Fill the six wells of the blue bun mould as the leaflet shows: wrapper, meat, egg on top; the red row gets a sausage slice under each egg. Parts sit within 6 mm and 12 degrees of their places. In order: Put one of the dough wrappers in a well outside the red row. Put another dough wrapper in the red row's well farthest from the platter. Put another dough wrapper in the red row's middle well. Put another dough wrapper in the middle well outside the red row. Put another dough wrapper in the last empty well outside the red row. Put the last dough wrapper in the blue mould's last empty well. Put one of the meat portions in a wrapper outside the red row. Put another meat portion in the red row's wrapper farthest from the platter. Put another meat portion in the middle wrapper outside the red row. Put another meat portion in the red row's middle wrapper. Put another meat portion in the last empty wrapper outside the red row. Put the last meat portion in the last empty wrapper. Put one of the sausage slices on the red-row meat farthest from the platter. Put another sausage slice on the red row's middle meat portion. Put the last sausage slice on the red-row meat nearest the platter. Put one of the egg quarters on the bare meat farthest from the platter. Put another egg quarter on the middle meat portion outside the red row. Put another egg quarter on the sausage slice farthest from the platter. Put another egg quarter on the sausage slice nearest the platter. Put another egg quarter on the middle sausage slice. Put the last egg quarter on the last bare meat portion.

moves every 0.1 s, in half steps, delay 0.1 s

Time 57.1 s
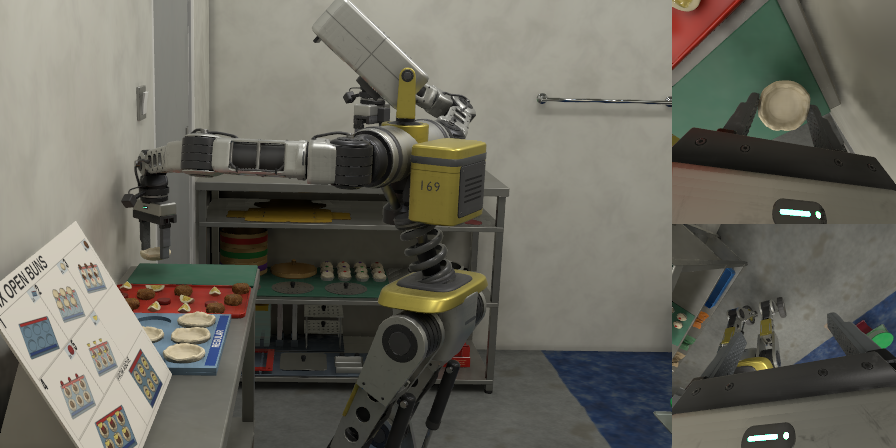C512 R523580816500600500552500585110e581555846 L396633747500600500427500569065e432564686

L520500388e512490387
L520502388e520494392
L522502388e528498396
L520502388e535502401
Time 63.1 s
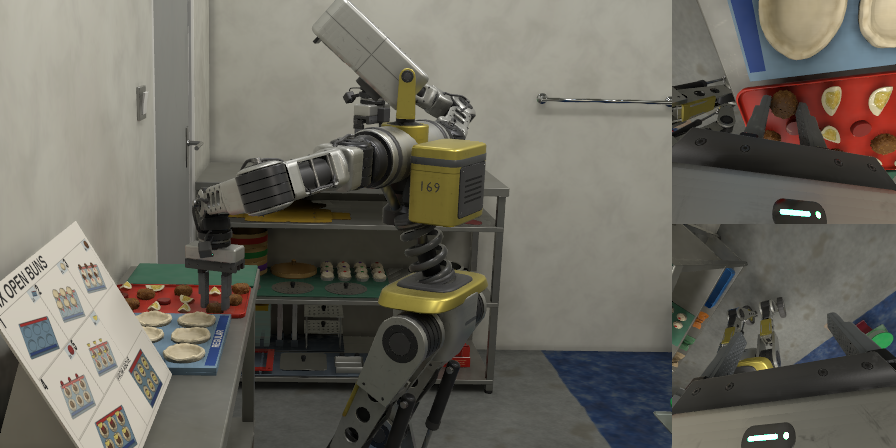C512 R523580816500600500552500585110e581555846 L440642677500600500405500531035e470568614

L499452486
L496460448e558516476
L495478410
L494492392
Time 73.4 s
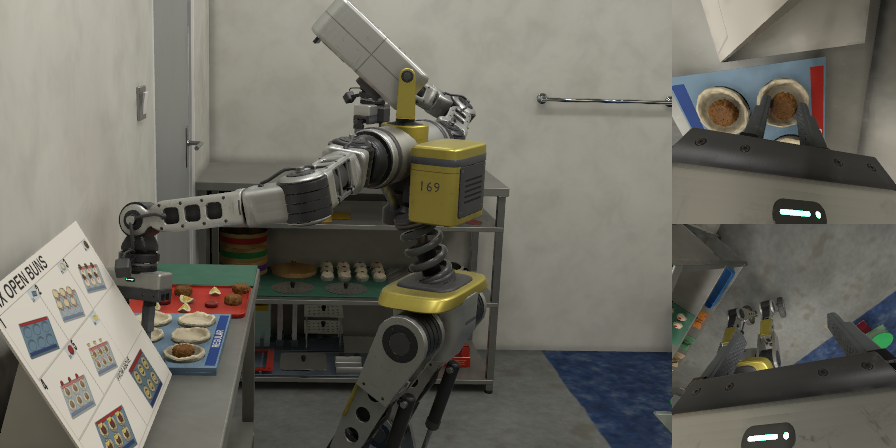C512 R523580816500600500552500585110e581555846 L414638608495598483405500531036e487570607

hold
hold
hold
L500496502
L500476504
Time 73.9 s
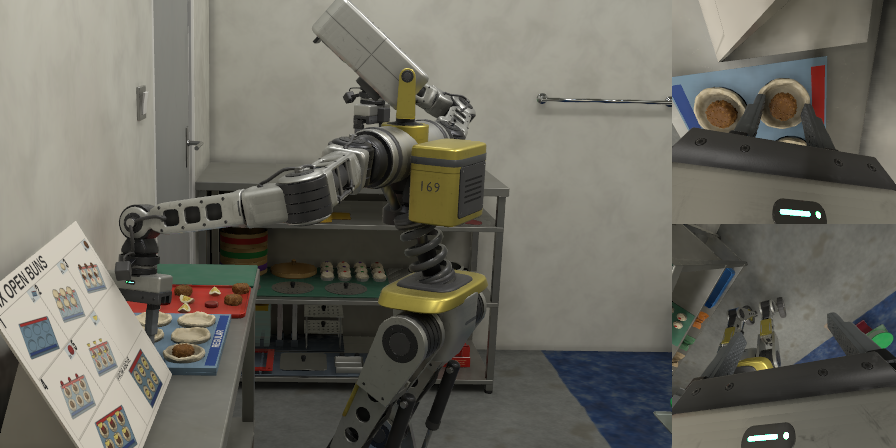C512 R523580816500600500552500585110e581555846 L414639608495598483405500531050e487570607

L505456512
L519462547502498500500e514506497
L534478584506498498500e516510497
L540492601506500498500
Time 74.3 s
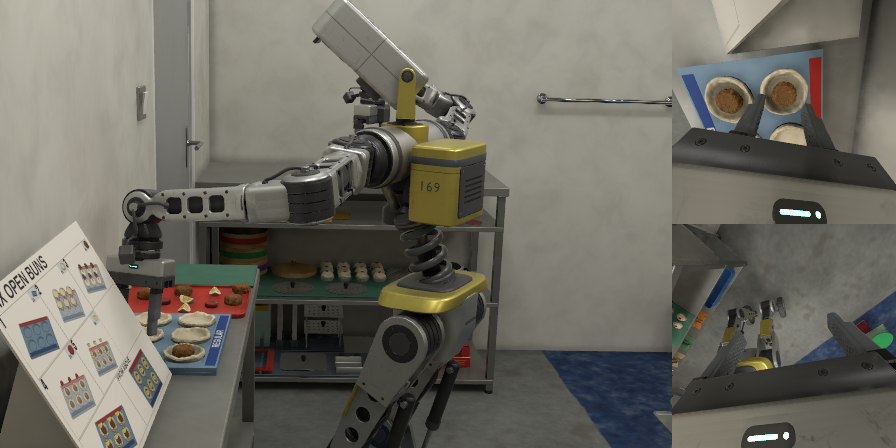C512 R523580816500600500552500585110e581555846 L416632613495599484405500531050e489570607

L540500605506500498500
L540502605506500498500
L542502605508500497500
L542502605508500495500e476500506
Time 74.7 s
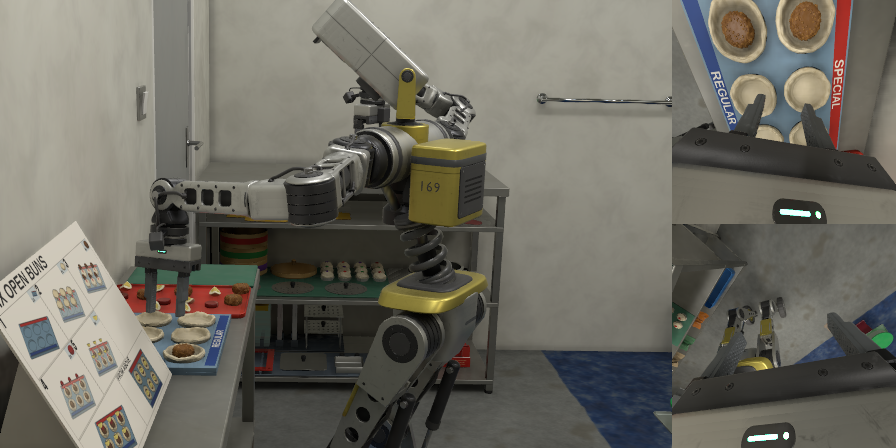C512 R523580816500600500552500585110e581555846 L425631635496599488405500531050e490570607

L540502605508500495500e467500508
L540502605506500498500e457498513
L542502605506500498500
L540500603508500497500
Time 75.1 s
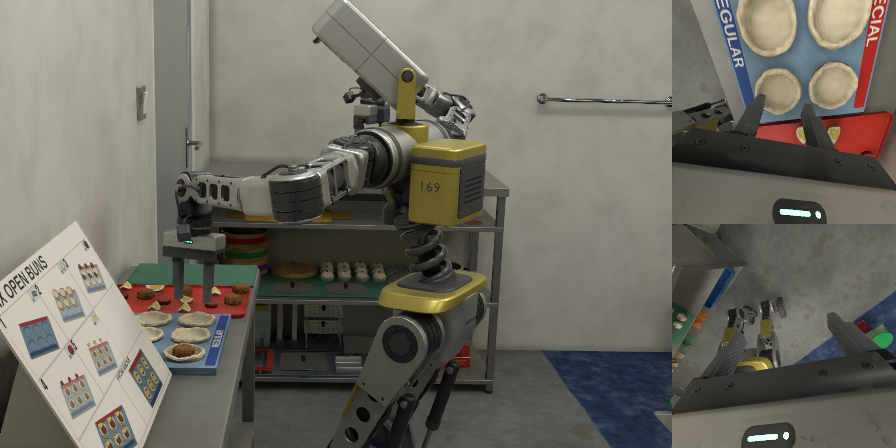C512 R523580816500600500552500585110e581555846 L434631659498600492405500531050e482570609

L540500603508500497500
L540502603508500497500
L539502599506500498500
L530500578506500498500
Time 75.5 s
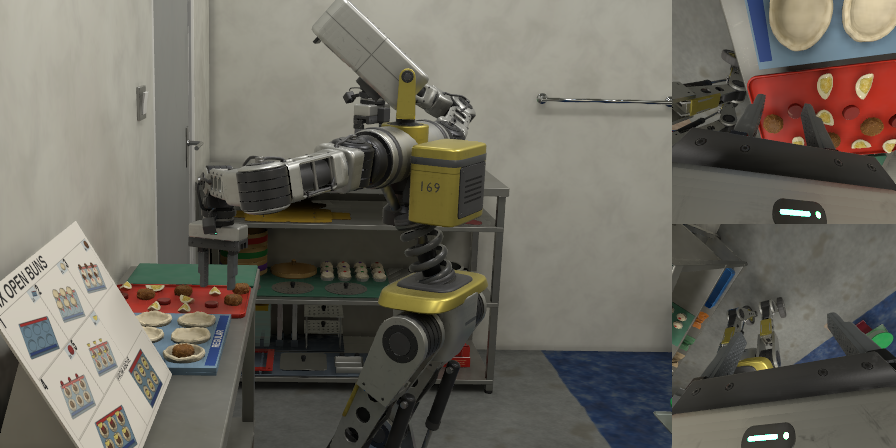C512 R523580816500600500552500585110e581555846 L443631681499600497405500531050e468567616

L520500551
L510500525
hold
hold
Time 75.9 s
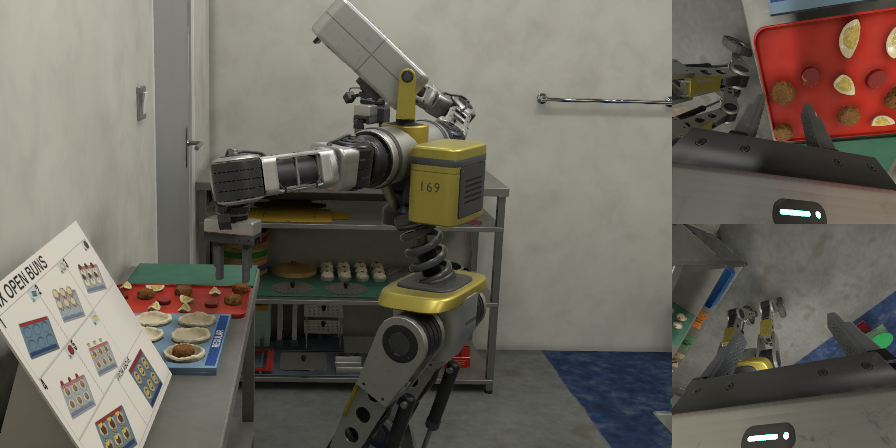C512 R523580816500600500552500585110e581555846 L448631694500600499405500531050e457566623

hold
hold
L500524500
L500548500
L502546500
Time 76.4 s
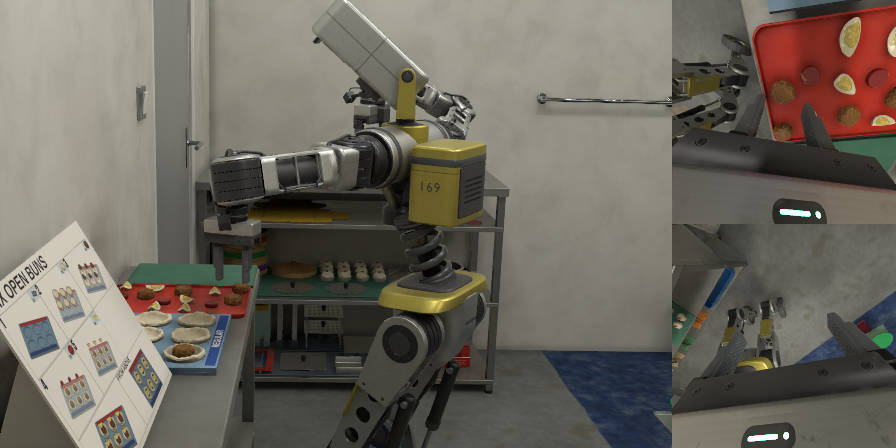C512 R523580816500600500552500585110e581555846 L447633694500600500405500531050e457566623

L502532500e492500505
L500518500e496498502
L498508500e500500498
Le500500498
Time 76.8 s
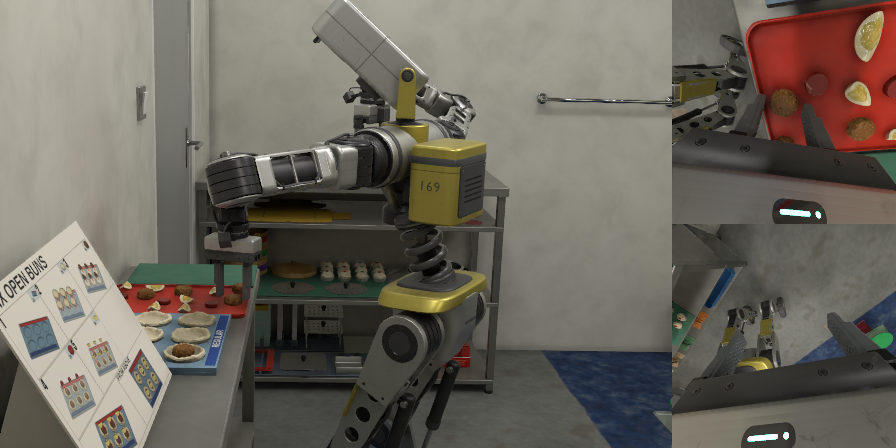C512 R523580816500600500552500585110e581555846 L448641694500600500405500531050e456567625

hold
hold
L500500500500500500482
hold
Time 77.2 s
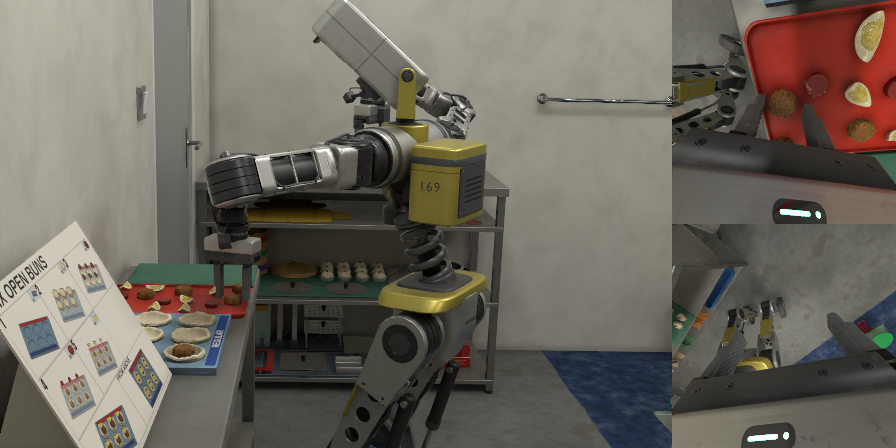C512 R523580816500600500552500585110e581555846 L447641694500600500405500531050e456567625

hold
hold
L500496500
L500476498
L499456490
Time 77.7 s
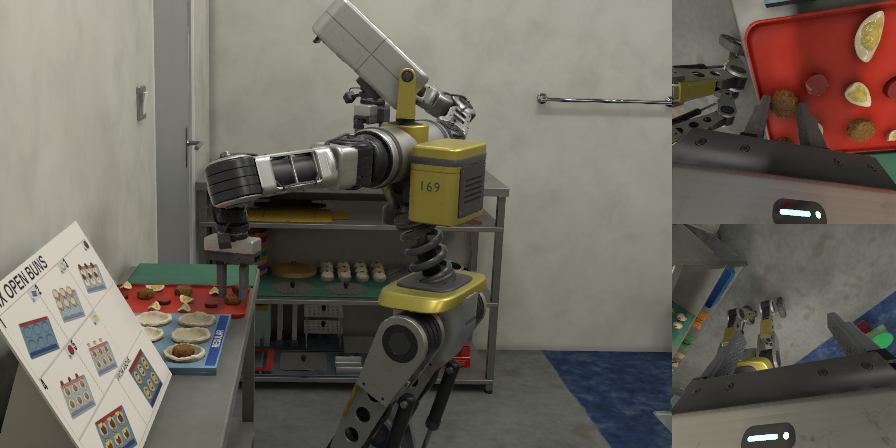C512 R523580816500600500552500585110e581555846 L447641694500600500405500531036e456567625

L493460454
L484474419
L481488399
L478496397e603522450
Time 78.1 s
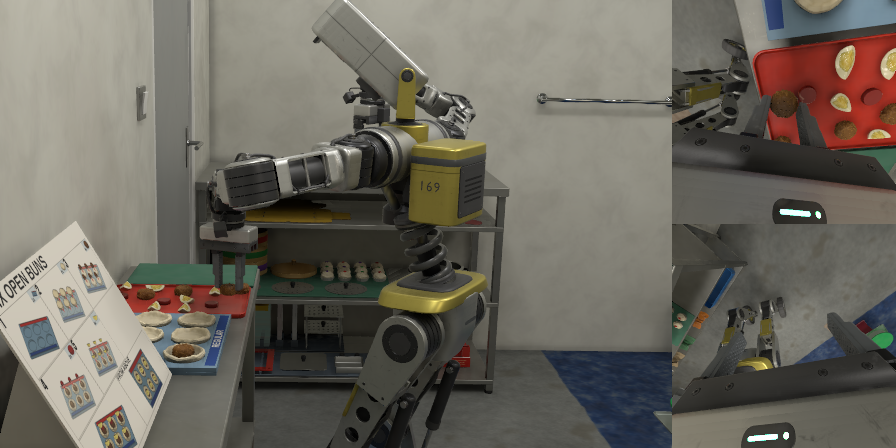C512 R523580816500600500552500585110e581555846 L446633684500600500405500531036e467567616

L478500397e595520461
L478500397e586512472
L480500395e573508483
L478500397e563508487
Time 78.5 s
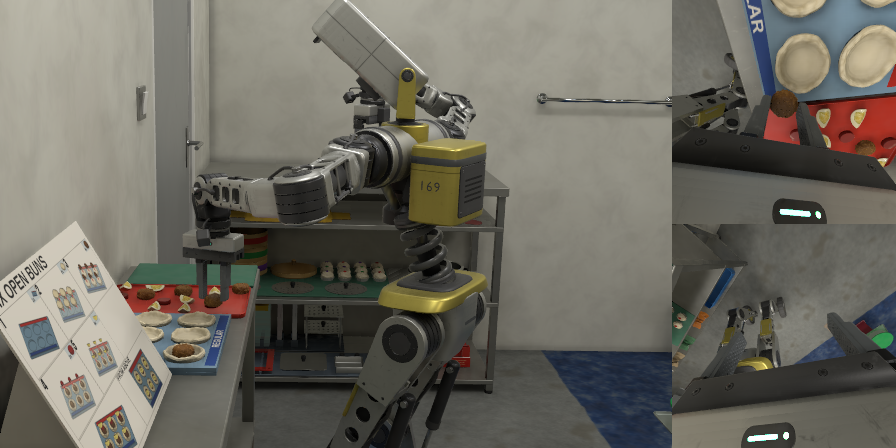C512 R523580816500600500552500585110e581555846 L441633661500600501405500531036e488571607

L478500395e552504492
L481500399e542502495
L484500423e524504498
L488500451
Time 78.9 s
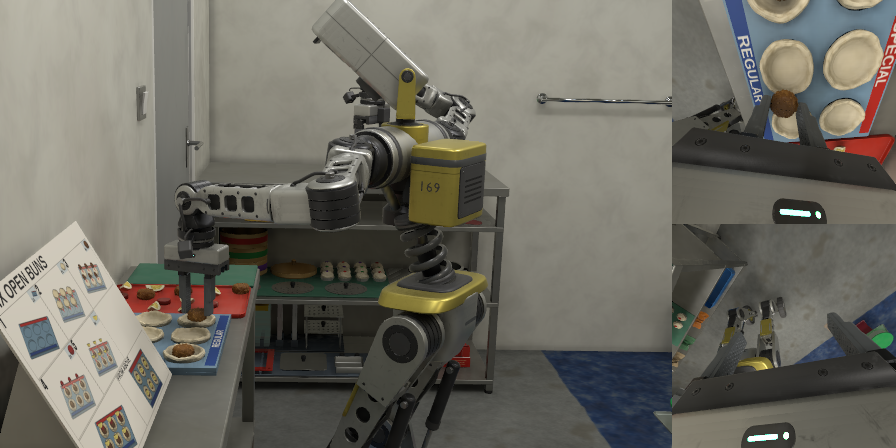C512 R523580816500600500552500585110e581555846 L437633639500600500405500531036e500572605

L494500476
hold
hold
hold
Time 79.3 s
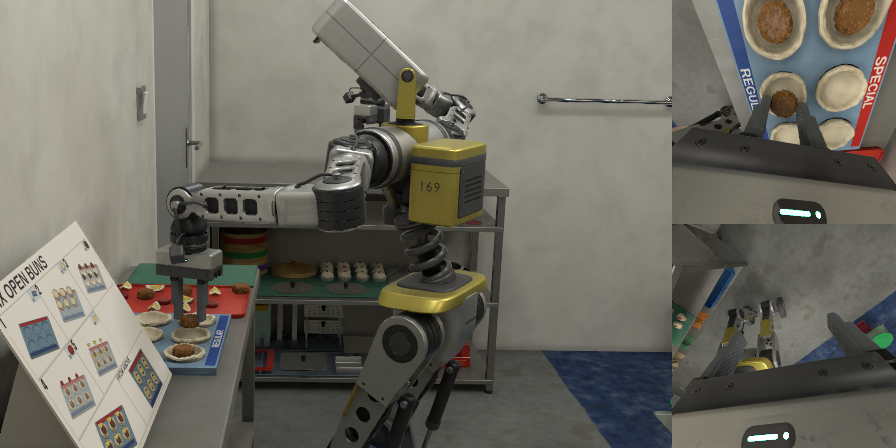C512 R523580816500600500552500585110e581555846 L435633632500600500405500531036e502572605

L500516502
L500530502500502500500
L500528500
L500520500
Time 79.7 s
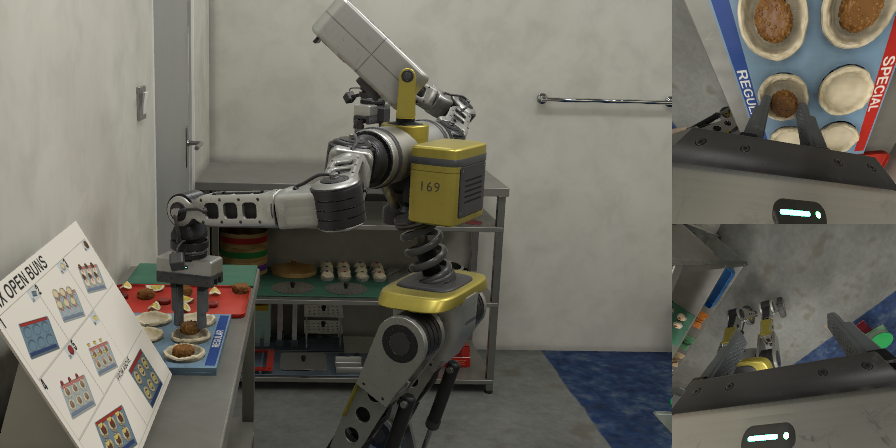C512 R523580816500600500552500585110e581555846 L435637632500600500405500531036e501572605

L500512500
L500506500500500500513
hold
hold
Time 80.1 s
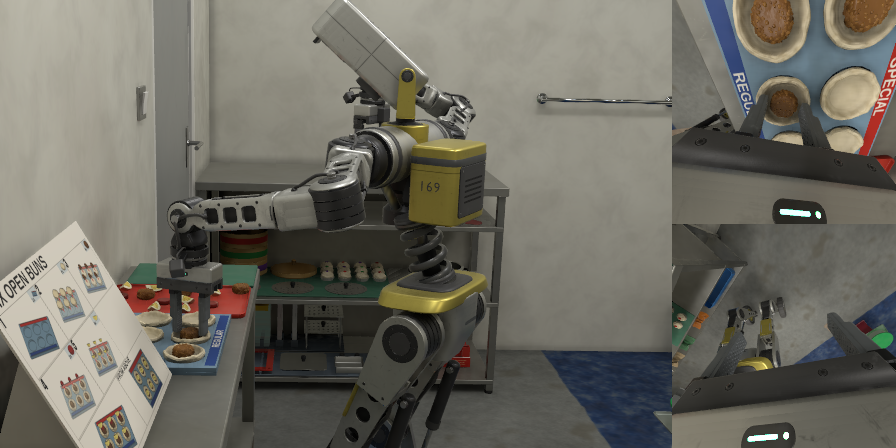C512 R523580816500600500552500585110e581555846 L435639632500600500405500532049e501572605

L500500500
L500496500
L498476502
L495458510
L479462544e464504505
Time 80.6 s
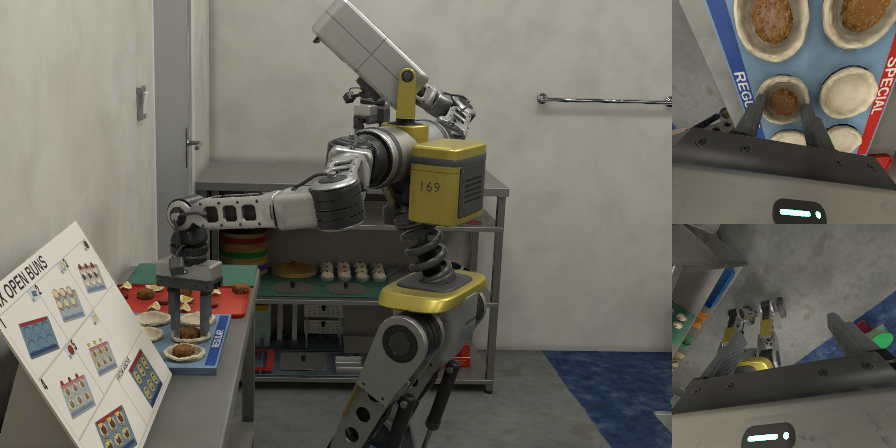C512 R523580816500600500552500585110e581555846 L435637632500600500405500532049e501572605

L460478579
L451492594
L451498596
L451500596
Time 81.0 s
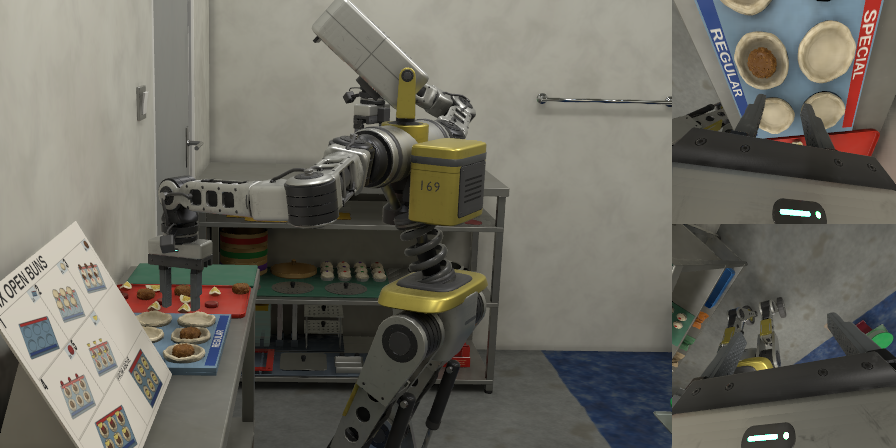C512 R523580816500600500552500585110e581554846 L428631647500600500405500532049e488571607

L451500596
L451500596
L451500594
L451500596
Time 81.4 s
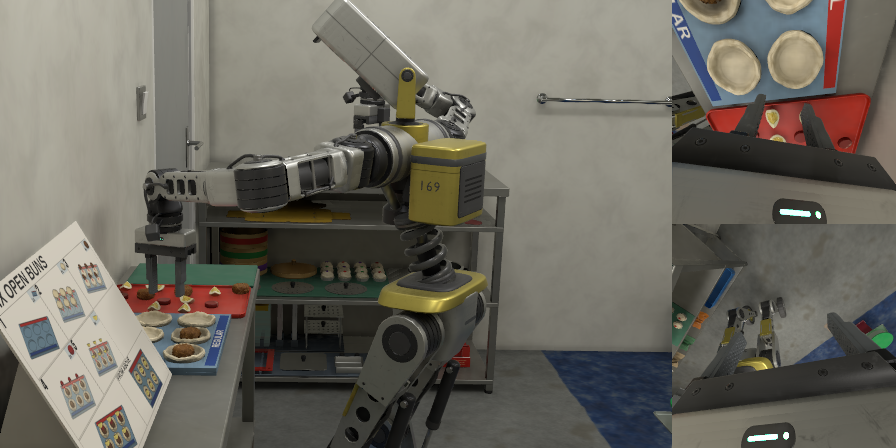C512 R523580816500600500552500585110e581555846 L417631668501600499405501531049e466567617

L451500596
L451500596e429486577
L453500592e439486577
L463498571e457488563
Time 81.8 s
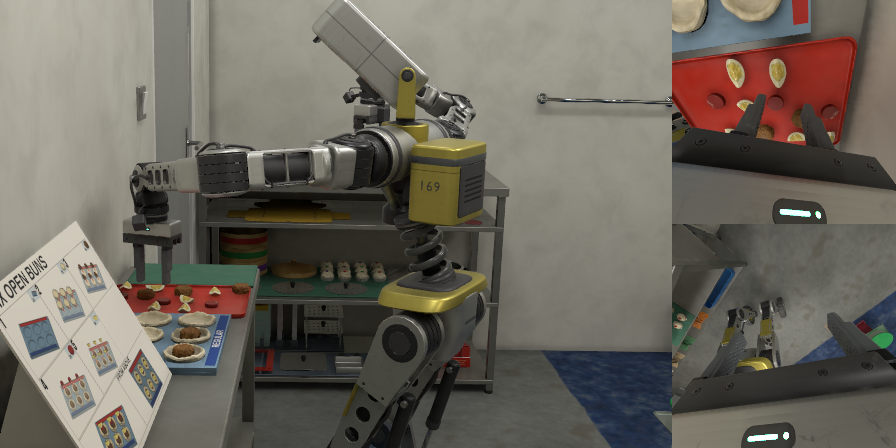C512 R523580816500600500552500585110e581554846 L406632689501600500405501531049e448564633

L475500546e477496538
L489500521
hold
hold
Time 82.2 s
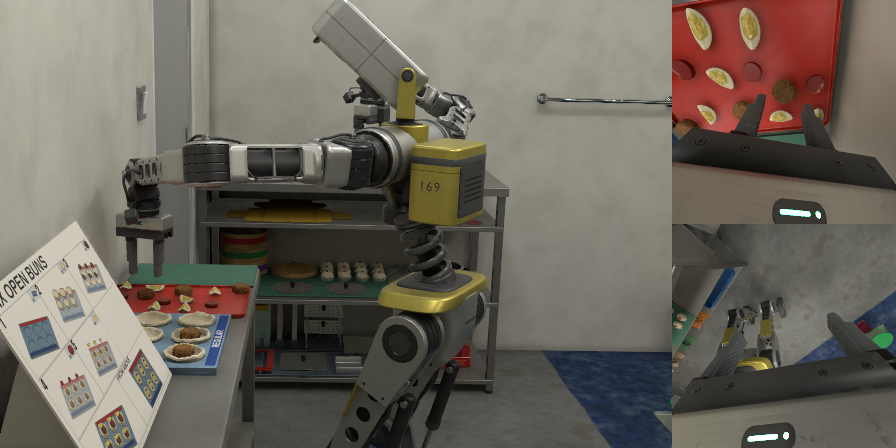C512 R523580816500600500552500585110e581555846 L400632700501600500405501532049e441563643

hold
L498500500
L498512498
L500536498
L500546498
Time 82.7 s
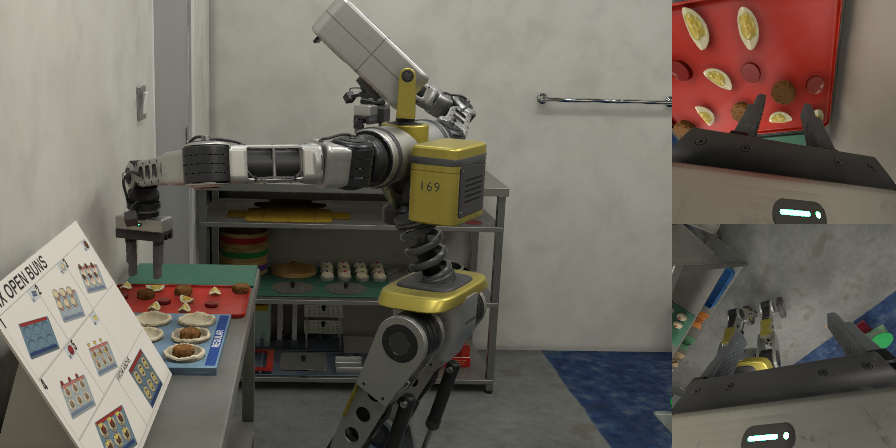C512 R523580816500600500552500585110e581555846 L400633700500600500405500532049e441563643

L500540500
L500526500
L500514500
hold
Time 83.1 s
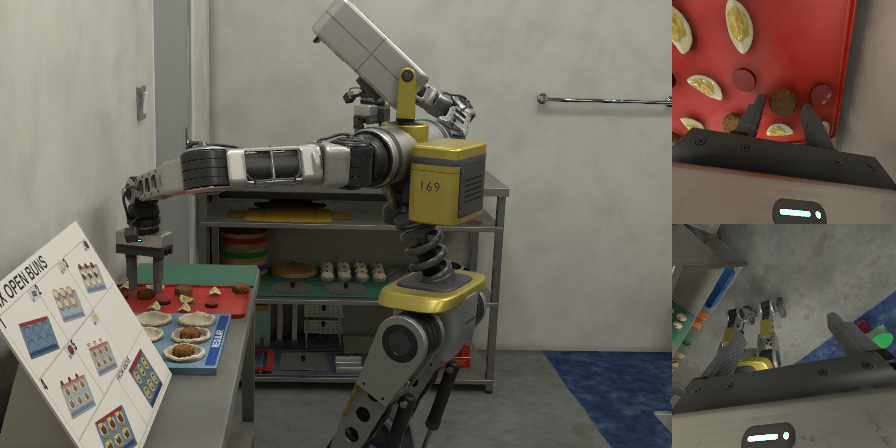C512 R523580816500600500552500585110e581555846 L400641700500600500405500532049e441566644

hold
L500500500500498502482
hold
L500500500500500500500
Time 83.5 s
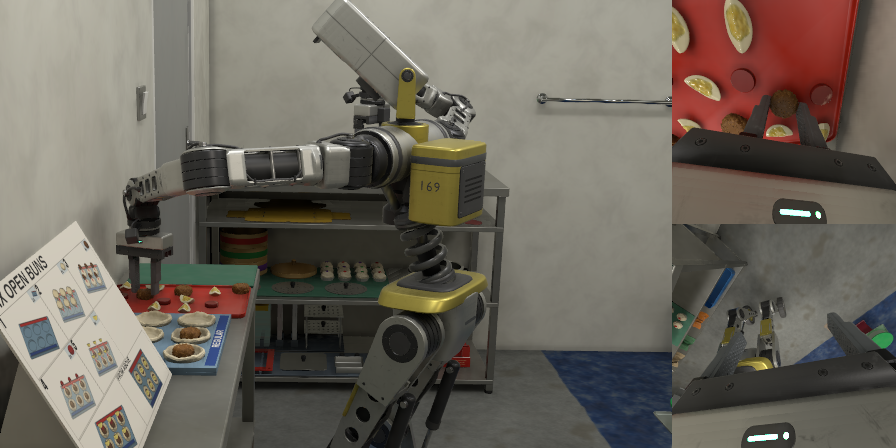C512 R523580816500600500552500585110e581555846 L400641700499600500405499531036e441566644

hold
L500496500
L500476498
L501456492
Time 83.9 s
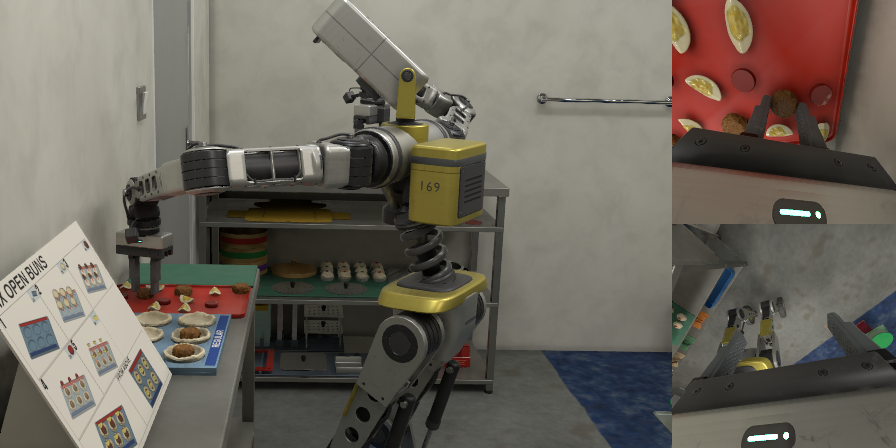C512 R523580816500600500552500585110e581555846 L400641700500600500405500531035e441566644

L509460461
L515474425
L517488406
L519496402
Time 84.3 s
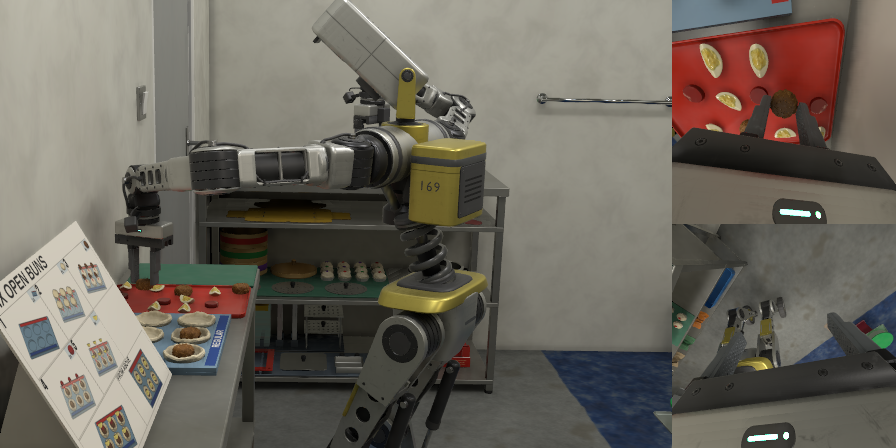C512 R523580816500600500552500585110e581555846 L402633689499600500405499531035e446564636

L521500402
L521500402
L519500402
L519500402
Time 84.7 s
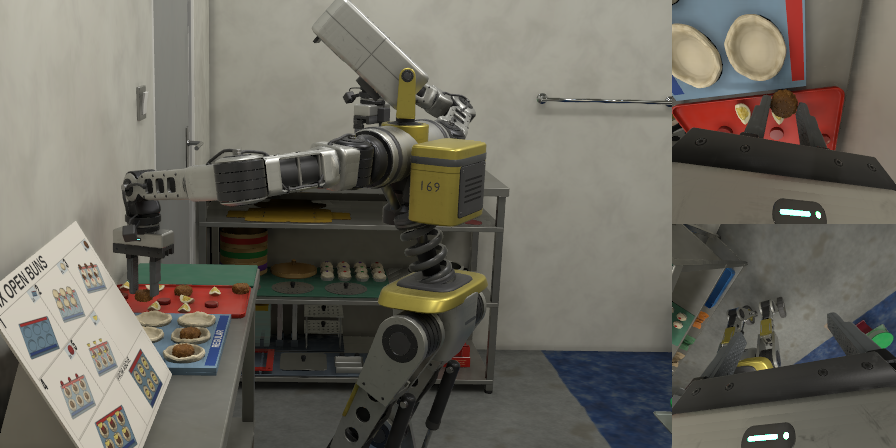C512 R523580816500600500552500585110e581555846 L406633667499600500405499531035e459566622

L519500402
L519500402e560512468
L519500402e560514472
L519500406e554512476
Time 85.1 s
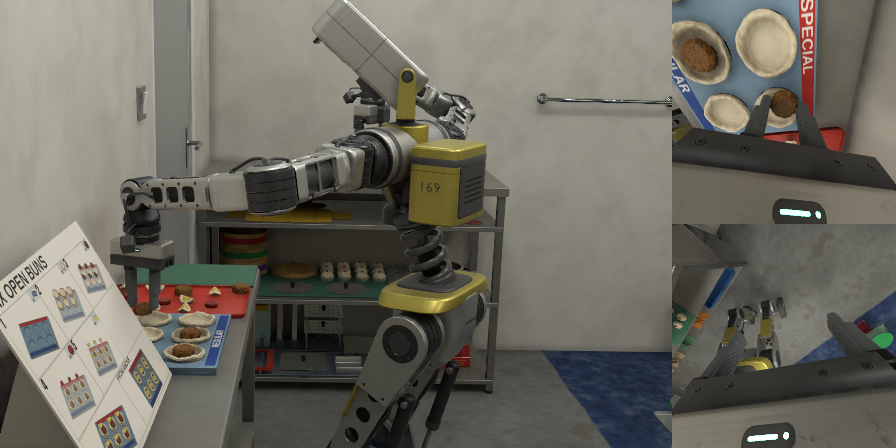C512 R523580816500600500552500585110e581555846 L411633645499600500405499531035e473568613

L515500429e537506485
L511500453e522508492
L504500478
hold
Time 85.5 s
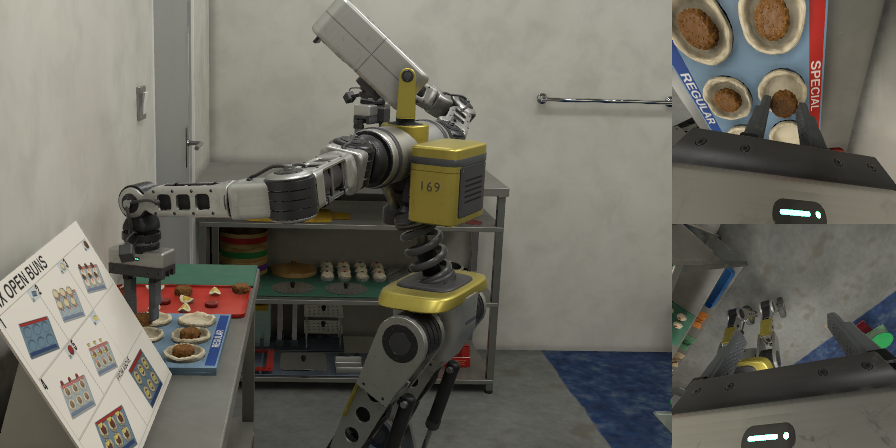C512 R523580816500600500552500585110e581555846 L414633631500600500405500531035e482570609

hold
hold
L500514502
L500528502
L498528502
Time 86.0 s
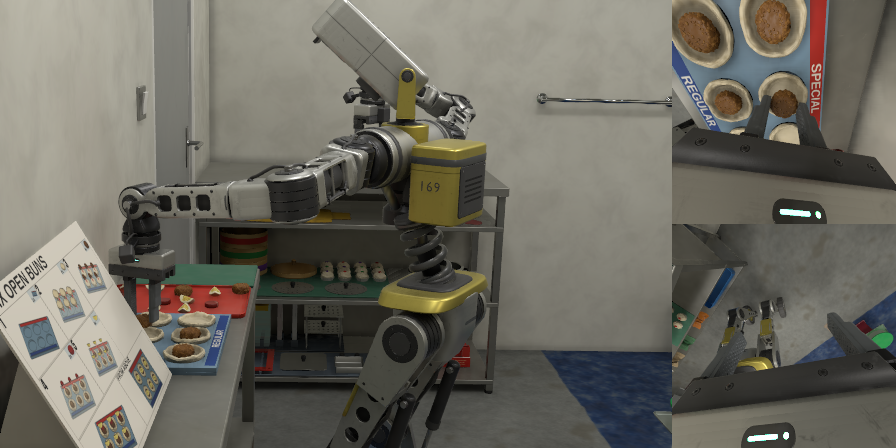C512 R523580816500600500552500585110e581555846 L414634631500600500405500531035e482570609

L500522500
L500512500
L500506500502500500514
hold
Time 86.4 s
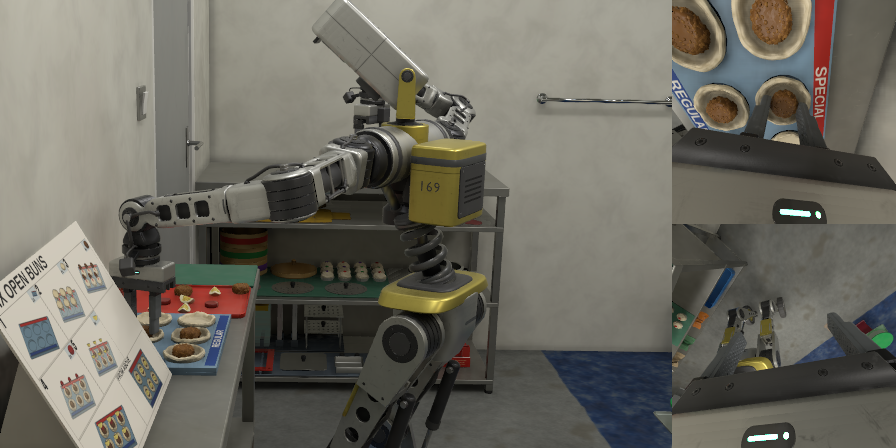C512 R523580816500600500552500585110e581555846 L414639631500600500405500531035e481570609

hold
hold
L500496500
L502474504
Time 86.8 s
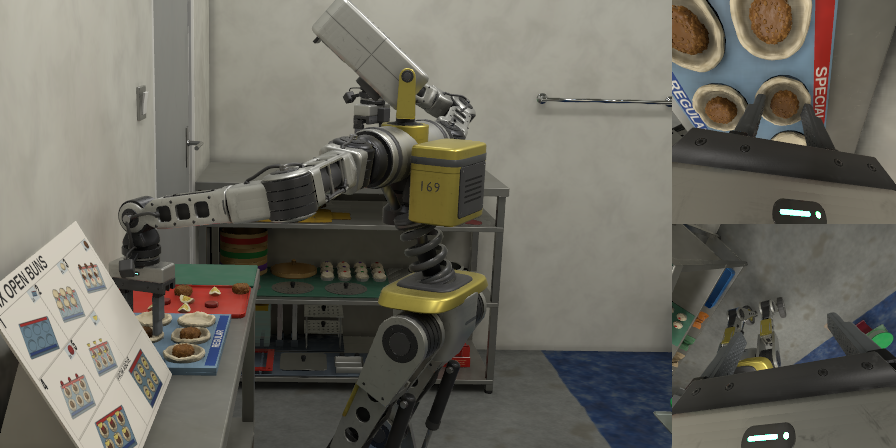C512 R523580816500600500552500585110e581555846 L414639631500600501405500531049e481570609

L505456514500502500500
L519462547500504500500
L536478582500504500500
L543492597498506498500
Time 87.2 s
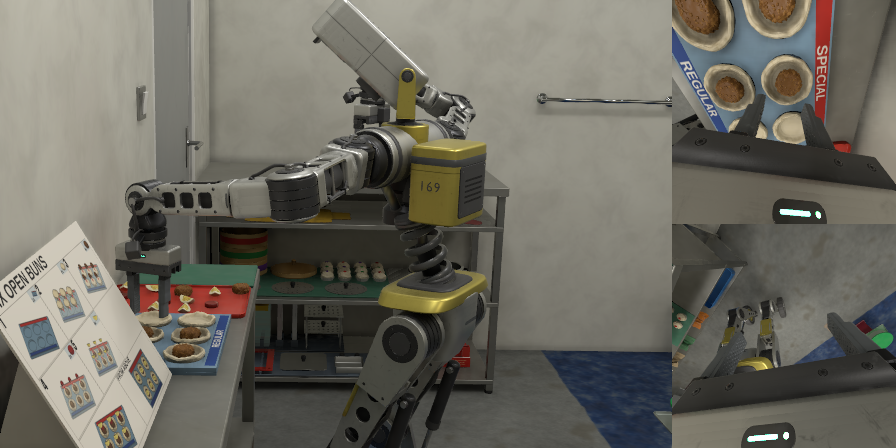C512 R523580816500600500552500585110e581555846 L417632639499600501406499533049e482570609

L544498601500506498500e482504507
L544500601500506500500
L542500601500506500500
L544502601502506500500
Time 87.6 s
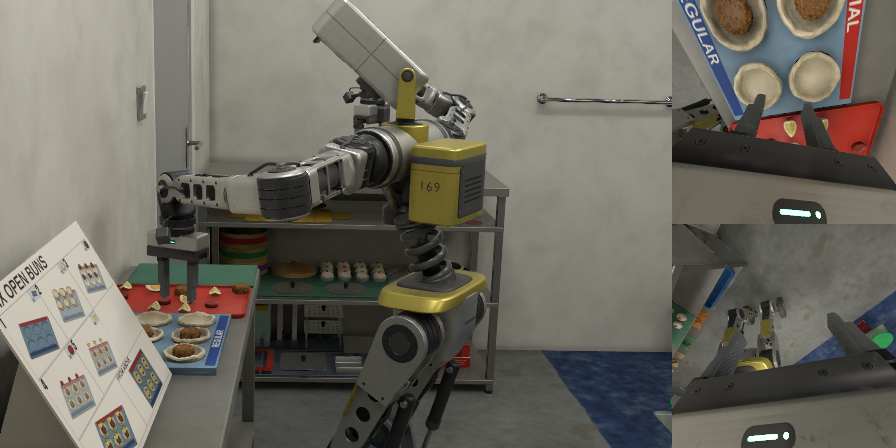C512 R523580816500600500552500585110e581555846 L426631661500600499407500537049e479569610

L544500603502506500500
L544500601502506498500
L544500601502506498500
L544500601500506500500
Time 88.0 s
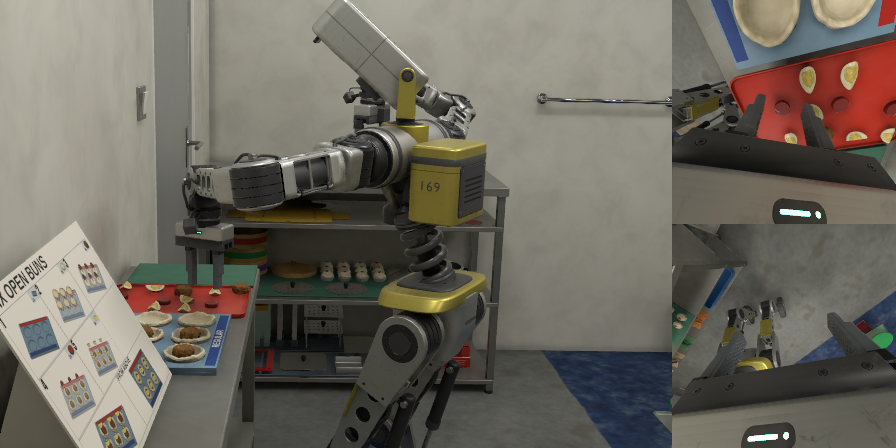C512 R523580816500600500552500585110e581555846 L436631683500600500409500541049e466567616

L544500601500506500500
Re502500500 L544500601502506500500e422484582
L541500595502506500500e428482591
L531498574
